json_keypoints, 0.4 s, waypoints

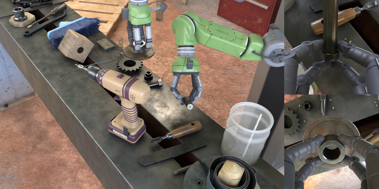R 587 -137 1100, 0 0 -100, 20 98 0, 20, tips 19 -18 146, 18 18 146, -18 19 146, -18 -17 146. L 502 33 946, 29 51 -81, 87 -50 -1, 12, tips 18 12 146, 18 -17 145, -18 -5 145, -18 5 145. Camera 994 608 1627, -37 -65 -66, -87 49 0
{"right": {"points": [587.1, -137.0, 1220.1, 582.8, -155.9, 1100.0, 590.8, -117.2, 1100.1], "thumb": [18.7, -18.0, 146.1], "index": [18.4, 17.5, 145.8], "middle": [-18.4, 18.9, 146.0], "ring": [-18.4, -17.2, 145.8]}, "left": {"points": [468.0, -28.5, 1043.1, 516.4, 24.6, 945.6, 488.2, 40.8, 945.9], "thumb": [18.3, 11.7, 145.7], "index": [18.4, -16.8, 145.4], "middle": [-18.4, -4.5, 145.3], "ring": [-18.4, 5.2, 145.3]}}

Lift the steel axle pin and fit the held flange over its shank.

{"right": {"points": [586.6, -136.7, 1222.1, 583.9, -148.2, 1102.1, 588.8, -124.5, 1102.1], "thumb": [17.0, 3.4, 136.8], "index": [21.4, -13.3, 129.8], "middle": [-15.4, -14.0, 129.1], "ring": [-15.4, 13.9, 129.8]}, "left": {"points": [448.1, -53.6, 1029.7, 524.9, 5.7, 958.3, 511.3, 20.3, 958.6], "thumb": [18.4, -9.0, 135.0], "index": [18.4, 14.5, 128.8], "middle": [-18.4, 25.6, 125.2], "ring": [-18.4, -24.8, 125.9]}}
